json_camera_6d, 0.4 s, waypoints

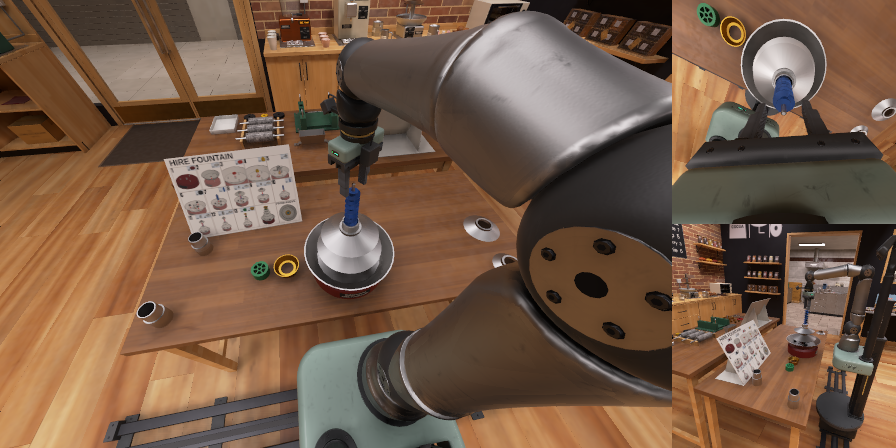R 40 -90 510, 1 63 77, 72 -54 44, 50. Base. Camera 710, 0 -64 -77
{"arm": {"position": [0.040, -0.090, 0.510], "rotation": [-0.694, -0.555, 0.459, 0.720, -0.540, 0.436], "gripper": 0.050}, "base": [0.000, 0.000, 0.000]}

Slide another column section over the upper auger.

{"arm": {"position": [0.013, -0.107, 0.496], "rotation": [-0.839, -0.439, 0.322, 0.544, -0.675, 0.498], "gripper": 0.053}, "base": [0.000, 0.000, 0.000]}
